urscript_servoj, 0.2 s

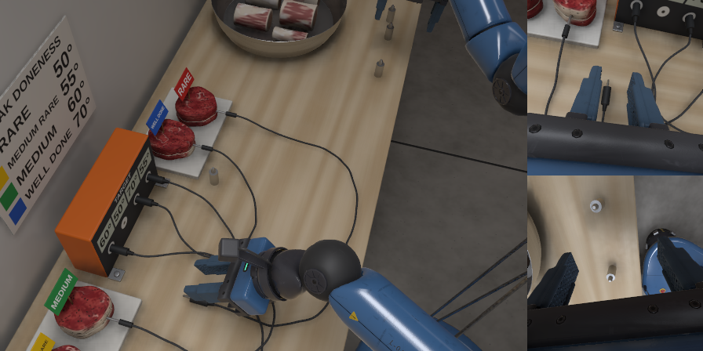R joints 46 8 107 1 -109 -144, 371 -513 102, 9 -7 -99, -99 -15 -8, 94. L joints -21 -17 112 -30 -48 -142, 489 151 73, 80 10 -60, 12 -99 0, 32. Torso joints 791. Base. Camera 259 463 848, 23 -54 -81, -92 -40 1
servoj([0.8055, 0.1431, 1.8710, 0.0186, -1.9043, -2.5148]) # right
rq_move(0) # right
servoj([-0.3581, -0.3035, 1.9543, -0.5160, -0.8460, -2.4809]) # left
rq_move(167) # left
set_torso([0.791])
set_base([0.000, 0.000, 0.0000])

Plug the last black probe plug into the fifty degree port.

servoj([0.8044, 0.1442, 1.8687, 0.0180, -1.9033, -2.5139]) # right
servoj([-0.3882, -0.3591, 1.9600, -0.5647, -0.8193, -2.4109]) # left
set_base([0.000, 0.000, 0.0001])
